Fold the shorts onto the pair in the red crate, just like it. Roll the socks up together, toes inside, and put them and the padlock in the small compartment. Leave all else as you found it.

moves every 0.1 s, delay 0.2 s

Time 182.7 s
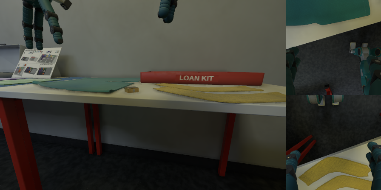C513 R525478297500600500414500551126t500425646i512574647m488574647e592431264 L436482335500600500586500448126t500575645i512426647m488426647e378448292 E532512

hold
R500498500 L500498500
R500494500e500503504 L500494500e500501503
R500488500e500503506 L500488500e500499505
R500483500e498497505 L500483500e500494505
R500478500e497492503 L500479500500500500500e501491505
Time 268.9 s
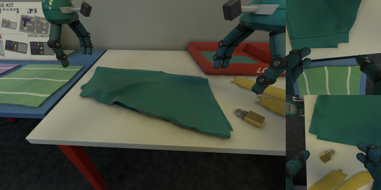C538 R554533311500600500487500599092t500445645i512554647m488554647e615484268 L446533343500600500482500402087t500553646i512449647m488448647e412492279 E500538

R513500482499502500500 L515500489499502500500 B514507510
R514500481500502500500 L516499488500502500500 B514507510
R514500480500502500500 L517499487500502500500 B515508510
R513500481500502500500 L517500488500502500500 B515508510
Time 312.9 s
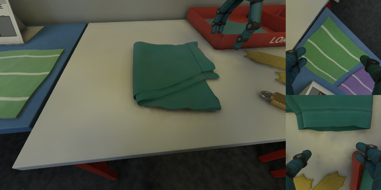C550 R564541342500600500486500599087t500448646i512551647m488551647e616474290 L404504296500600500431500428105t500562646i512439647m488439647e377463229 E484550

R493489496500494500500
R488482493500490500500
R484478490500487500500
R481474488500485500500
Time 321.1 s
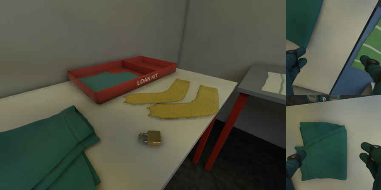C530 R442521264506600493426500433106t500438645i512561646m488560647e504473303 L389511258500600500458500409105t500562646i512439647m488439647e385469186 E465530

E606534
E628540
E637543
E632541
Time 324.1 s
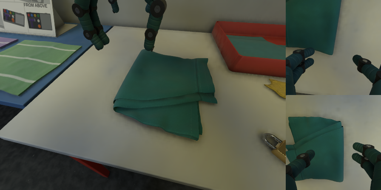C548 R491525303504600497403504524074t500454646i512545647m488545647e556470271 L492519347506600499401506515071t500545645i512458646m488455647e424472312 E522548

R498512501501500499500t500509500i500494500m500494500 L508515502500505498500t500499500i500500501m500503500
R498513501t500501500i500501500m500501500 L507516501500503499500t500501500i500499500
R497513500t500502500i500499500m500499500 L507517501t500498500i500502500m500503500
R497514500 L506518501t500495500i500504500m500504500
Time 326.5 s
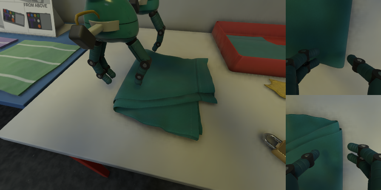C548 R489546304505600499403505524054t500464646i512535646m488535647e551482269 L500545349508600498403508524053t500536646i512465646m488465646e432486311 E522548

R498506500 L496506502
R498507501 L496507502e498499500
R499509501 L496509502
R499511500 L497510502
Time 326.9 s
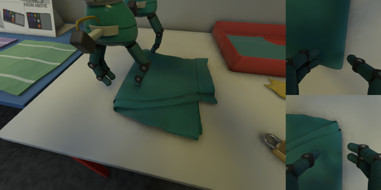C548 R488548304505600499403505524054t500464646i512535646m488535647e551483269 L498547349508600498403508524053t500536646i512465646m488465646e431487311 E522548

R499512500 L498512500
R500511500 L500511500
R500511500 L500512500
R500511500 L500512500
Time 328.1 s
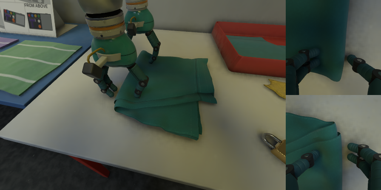C548 R488559305506600499403506524054t500464645i512535646m488535647e548487268 L497557350508600499403508524052t500536646i512466646m488466646e432491310 E522548

R501504500500500501500 Lt500499500i500499501m500500501
R502503500t500504500i500496500m500496500 L500504499t500496499i500502500m500503500
R503503500t500503500i500497500m500497500 L501504499t500491499i500506500m500506500
R503502500t500506499i500495499m500495499 L502503499t500484496i500511498m500512498
R503502500t500515497i500489498m500489498 L502503499t500484496i500513498m500513498
Rt500500501i500499500m500499500 Lt500484495i500514497m500514497
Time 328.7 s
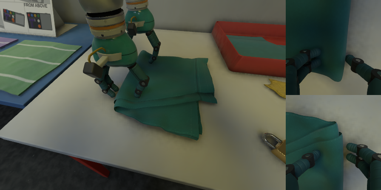C548 R488558304506600499403506524049t500467645i512533646m488533647e548487268 L498557350509600498403509524043t500530645i512470646m488470646e432491310 E522548

R502502500t500510499i500491499m500491499 L500503500t500492499i500510499m500510499
R502501499t500521494i500483496m500482496 L500503500t500498501i500505500m500506500
R503502499t500528489i500477493m500477493 L501503500i500503501m500503501
R502502500t500521492i500483495m500483495 L501503500t500504502i500500501m500500501
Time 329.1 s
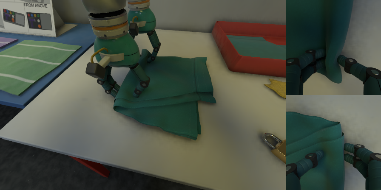C548 R489559304506600499403506524033t500475644i512525645m488525646e550487268 L499557350508600499403509524017t500515641i512480644m488481644e433491310 E522548

R502501500t500510497i500490498 L501503500t500505503i500498502m500497502
R502501499t500503500i500496500m500496500 L501503499t500506503i500496502m500495502
R503501499t500495503i500503502m500502502 L502503499t500503502m500497502
R504501500t500489505i500507503m500507503 L503503499t500497500i500500501m500500501
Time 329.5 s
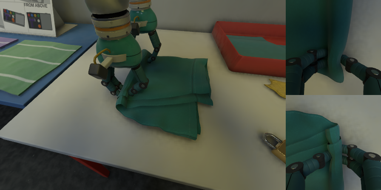C548 R490559304505600499403505524006t500490640i512513643m488513643e551487268 L500557349508600499403508524022t500520644i512481645m488482645e433491310 E522548

R504501500t500490505m500505503 L503503499t500492498i500503500m500503500
R503501500t500491505i500504502m500504502 L503503499t500486495i500508498m500508498
R503502499t500496503i500499501m500499501 L503503499t500481492i500512496m500512496
R504502499t500503499i500494498m500494498 L502503499t500484493i500512497m500512497
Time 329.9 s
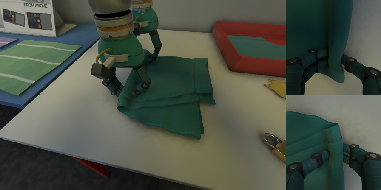C548 R491558304505600499403505524018t500484644i512519646m488519647e552487268 L500557349508600499403508524017t500518645i512483645m488484645e434491310 E522548

Rt500512495i500487495m500487495 L502503499t500484493i500512496m500512496
R503502500t500519491i500482493m500482493 Lt500484492i500513495m500513495
R502502500t500515493i500486495 L502503500t500484493i500512496m500512496
Rt500513495i500489497m500488496 L501503500t500486494m500510497
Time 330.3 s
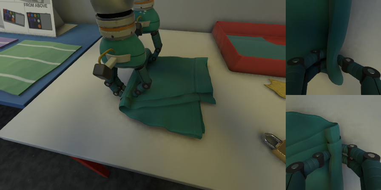C548 R492559303505600499403505524007t500489642i512513644m488513645e553487268 L501557349508600499403508524006t500511642i512487644m488489644e435491310 E522548

Rt500511496i500491497m500490497 Lt500487494i500510497m500509497
Rt500513494i500489496m500488496 Lt500484493i500512496m500511496
Rt500515493i500487495m500486495 Lt500482491i500513495m500513495
Rt500518490i500485493m500483493 Lt500478488i500517493m500516493
Rt500524486i500480491m500479490 Lt500474485i500520491m500519491
Rt500525485i500479490m500478489 Lt500473484m500520491
Rt500525485 Li500520491
Ri500479490 Li500521490
hold
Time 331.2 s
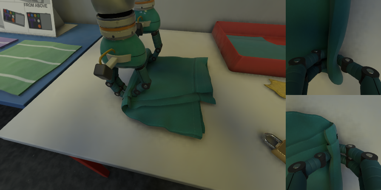C548 R492558303505600499403505524004t500491642i512511644m488512645e553488268 L502557349508600499403508524004t500511643i512489644m488490644e435491310 E522548

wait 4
R502498499 L501500500
R503494499 L502496500500500501500
R504489500m500478489 L503491500
R504486500500500501500 L503486500500500502500
R504483499t500525484 L503482500501500502500m500520490
R505481499 L505481499501500502500
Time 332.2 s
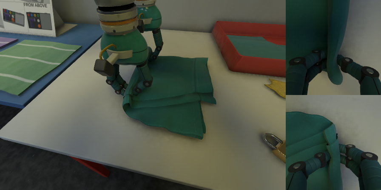C548 R493556303505600499403505524004t500490642i512511644m488511645e555486268 L502554349507600499403507524004t500511643i512490644m488490644e436490310 E522548

R505481499 L505481499500500502500
R505481498 L506481499
R506482498 L506481499
R507482498499500499500 L506482498500500499500
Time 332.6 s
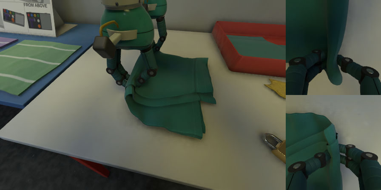C548 R495548303504600499403504524004t500490642i512511644m488511645e559482269 L504546348504600499403504524004t500510643i512490644m488490644e438486311 E522548

R507481497499500498500 L508482498500500498500
R507482497499500498500 L508482497499500498500
R508482497499500498500 L508482497
R509482497499500498500 L509482498499500499500
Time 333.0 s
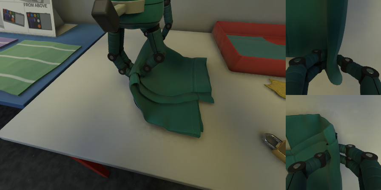C548 R498539302506600499403506524004t500490642i512511644m488511645e562478269 L507538348506600499403506524004t500510643i512490644m488490644e439482312 E522548

R509482497500500498500 L509482497499500498500
R509482497499500498500 L509482497e504489502
R508482497499500498500 L509482497500500499500e505488502
R509483497499500498500 L509483498499500498500
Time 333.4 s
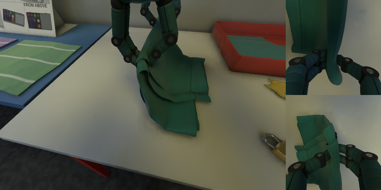C548 R502531301508600498403508524004t500490642i512511644m488511645e564474269 L511530346509600498403509524004t500510643i512490644m488490644e441479313 E522548

R510483497499500497500e506485499 L509483497499500498500
R509483497499499497500e506479499 L509483497499499498500
R510482497499499497500e506475499 L510483497500498497500
R511484496499499498500e507479498 L511485497
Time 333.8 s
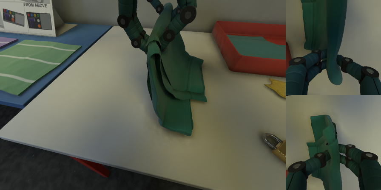C548 R506523300511599497403512523004t500490642i512511644m488511645e567468269 L515522345511599497403512523004t500510643i512490644m488490644e443474313 E522548

R511483497499498498500e507479497 L512483497499499498500
R510484497499498498500e505478497 L510483498499499497500
R506490498i500479490e503485498 L505491499
R501497499500500499500
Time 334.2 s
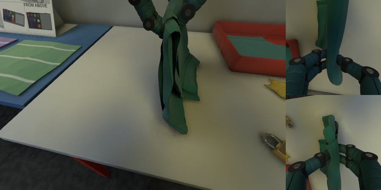C548 R511516298515599497403515521004t500490642i512511644m488511645e570458268 L520514344515599497404515521004t500510643i512490644m488490644e446471313 E522548

hold
L500500500
hold
hold
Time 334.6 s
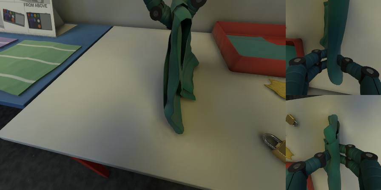C548 R512513298516599497404517520004t500490642i512511644m488511645e571455268 L522512343517599497404517521004t500510643i512489644m488490644e447470313 E522548

R500500500
hold
hold
hold
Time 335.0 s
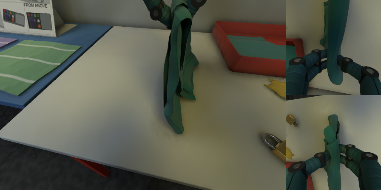C548 R512513298517599497404517520004t500490642i512511644m488511645e571455268 L522512343517599497404517521004t500510643i512489644m488490644e447470313 E522548

hold
R505493498499500499500 L504493499500499499500
R510486497499499498500 L507486498499499498500
R512482497500499497500e506481496 L508482498499499498500
R511483496500498497500e505476495 L506483498499498498500
R511482496499496497500e506479494 L503482498500496497500
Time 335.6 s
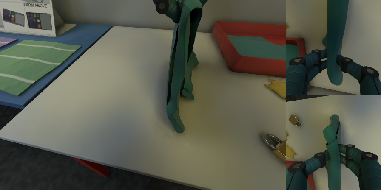C548 R515510297518598496404518520004t500490642i512511644m488511645e572453267 L523509343518598497404519520004t500510643i512489644m488490644e448469313 E522548

R511482496499495498500e506484494 L502482498500495497500
R511481496499494498500e506481493 L502482498500494498500
R512480497500494497500e506477491 L502481498500493498500
R512481496500493497500e506480492 L501480497499493498500
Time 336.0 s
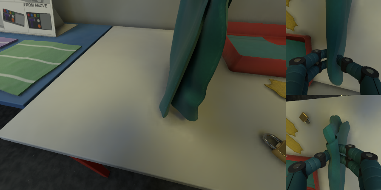C548 R520503296522598497404522515004t500490642i512511644m488511645e575444265 L525501342522597497404522515004t500510643i512489644m488490644e448466314 E522548

R511482496499493498500e507485492 L500482497499493498500
R511485497499494498500e506485492 L499486497500494498500
R511486497500494497500e504480490 L500485498500494498500
R511490497500492497500e505485491 L499489497500492498500
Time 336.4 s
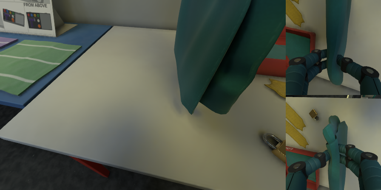C548 R525495295525597499403525505004t500490642i512511644m488511645e577436262 L526493341525597499403525504003t500510643i512489644m488490644e447463314 E522548

R511491498500491497500 L498491497500491497500
R511493498500491497500 L497493498500491497500
R511493499500491497500 L497494498500491497500
R511493500500491497500 L496494497500491497500
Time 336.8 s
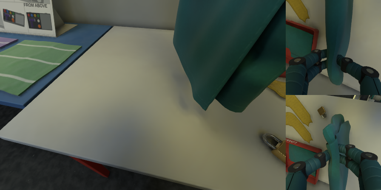C548 R530490294529596502404529494003t500490642i512511644m488511645e580430258 L526488340529596503405529494003t500510643i512489644m488490644e445461314 E522548

R511494501501491497500e505490492 L495494497500491497500
R510495501501490497500e504485490 L495495497500490498500
R510496501500490497500e505489491 L494496497500490498500
R510498501500491497500 L494498497500491497500
